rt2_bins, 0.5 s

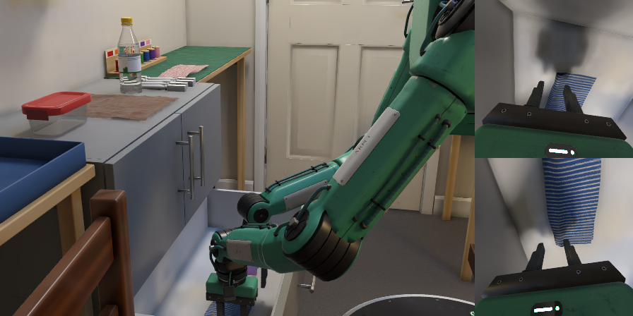R 489 -100 360, 0 0 -100, 100 0 0, 40. L 501 97 360, -1 0 -100, 100 0 -1, 41. Base. Camera 250 1131 1127, 21 -92 -32, -97 -22 0

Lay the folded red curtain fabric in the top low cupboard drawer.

0 135 130 182 128 128 128 156 132 130 183 128 128 128 151 128 128 128
